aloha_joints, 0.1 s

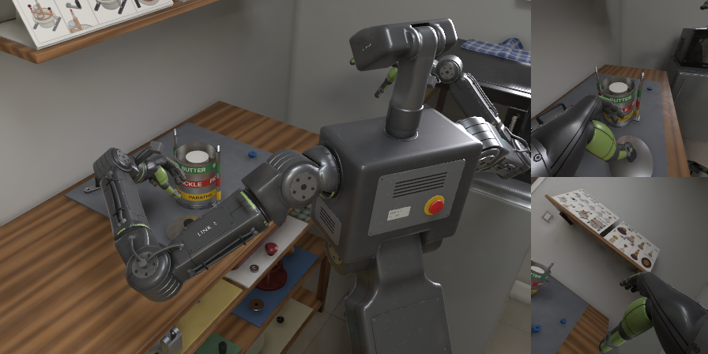R joints 27 56 3 125 88 -52 -6, 460 -202 344, 50 50 -71, 50 50 71, 96, tips 15 -13 123, 21 105 124, 4 106 125, -13 107 121, -27 101 104. L joints -14 61 28 102 109 -75 -9, 374 371 148, -13 -59 -80, -94 32 -9, 46, tips 15 -16 125, 24 -77 126, 6 -77 125, -10 -40 66, -22 -39 59. Torso joints 441. Base. Camera -716 611 933, 76 -33 -56, -37 -93 5
[-0.251, 1.062, 0.493, 1.788, 1.898, -1.307, -0.163, 0.48, 0.015, -0.016, 0.125, 0.024, -0.077, 0.126, 0.006, -0.077, 0.125, -0.010, -0.040, 0.066, -0.022, -0.039, 0.059, 0.470, 0.969, 0.046, 2.180, 1.527, -0.901, -0.111, 1.00, 0.015, -0.013, 0.123, 0.021, 0.105, 0.124, 0.004, 0.106, 0.125, -0.013, 0.107, 0.121, -0.027, 0.101, 0.104, 0.441, 0.000, 0.000, 0.000]

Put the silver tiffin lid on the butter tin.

[-0.300, 1.009, 0.474, 1.725, 1.857, -1.305, -0.190, 0.48, 0.015, -0.016, 0.125, 0.024, -0.078, 0.126, 0.006, -0.077, 0.125, -0.010, -0.040, 0.066, -0.021, -0.039, 0.060, 0.470, 0.969, 0.046, 2.180, 1.527, -0.901, -0.110, 1.00, 0.015, -0.013, 0.123, 0.021, 0.105, 0.125, 0.004, 0.107, 0.125, -0.013, 0.107, 0.121, -0.028, 0.104, 0.102, 0.441, 0.000, 0.000, 0.000]
